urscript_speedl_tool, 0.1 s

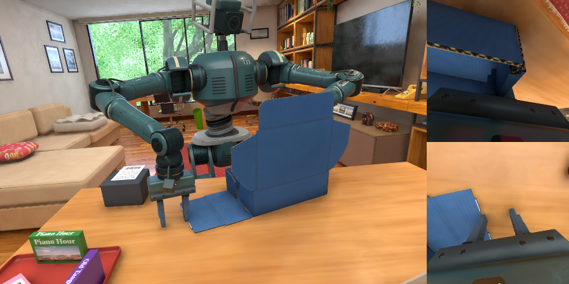R -128 363 544, -4 100 -3, -93 -4 -36, 49. L 276 351 710, 15 91 -39, 93 0 37, 9. Base. Camera 377, -2 29 96, 100 7 0

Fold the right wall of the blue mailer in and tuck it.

speedl(in_tool([0.004, -0.019, -0.069, 0.17, 0.03, 0.00]), a=5) # right
rq_move(139) # right
speedl(in_tool([0.000, 0.000, 0.000, 0.00, 0.00, 0.00]), a=5) # left
rq_move(255) # left
set_base([0.000, 0.000, 0.00])
